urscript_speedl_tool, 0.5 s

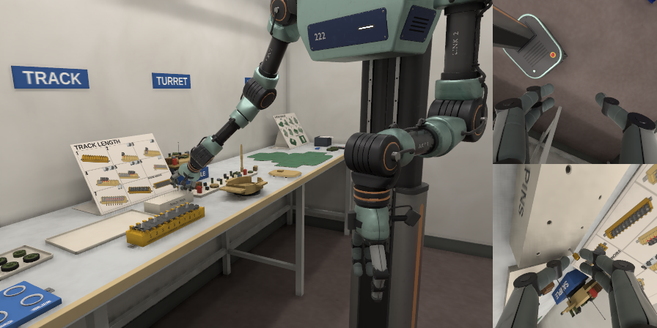R -294 374 1442, -52 64 56, -81 -57 -10, 14, tips 0 -16 146, 12 15 146, -12 14 146. L 218 338 586, 4 100 2, -6 2 -100, 62, tips 0 40 146, 12 -39 147, -12 -39 147. Base. Camera 441, 0 20 98, 100 3 0

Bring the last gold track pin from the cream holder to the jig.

speedl(in_tool([-0.001, 0.001, 0.004, 0.00, 0.00, 0.00]), a=5) # right
rq_move(255) # right
set_thumb([0.000, 0.019, 0.000]) # right
set_index([0.000, -0.015, -0.001]) # right
set_middle([0.000, -0.015, 0.000]) # right
speedl(in_tool([0.000, 0.000, 0.000, 0.00, 0.00, 0.00]), a=5) # left
rq_move(131) # left
set_thumb([0.000, 0.000, 0.000]) # left
set_index([0.000, 0.000, 0.000]) # left
set_middle([0.000, 0.000, 0.000]) # left
set_base([0.000, 0.000, 0.000])
